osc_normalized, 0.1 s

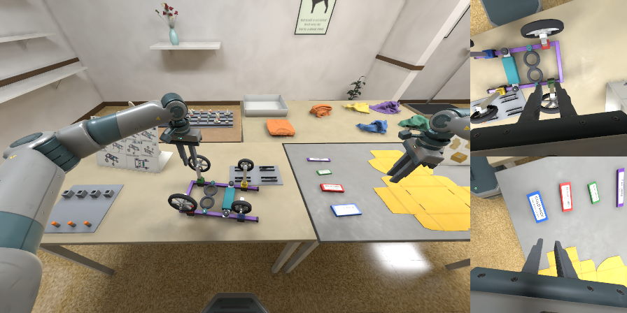R 553 -652 210, 0 0 -100, 93 -37 0, 27. L 618 190 226, 1 -1 -100, 13 99 0, 30. Base. Head 0 43. Camera 139 -2 709, 73 0 -68, 0 -100 0

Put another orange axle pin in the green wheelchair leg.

[0.000, 0.000, 0.000, 0.000, 0.000, 0.000, 0.57, -0.060, 0.167, -0.003, 0.000, 0.000, 0.000, 0.53, 0.000, 0.000, 0.000, 0.000, 0.000]
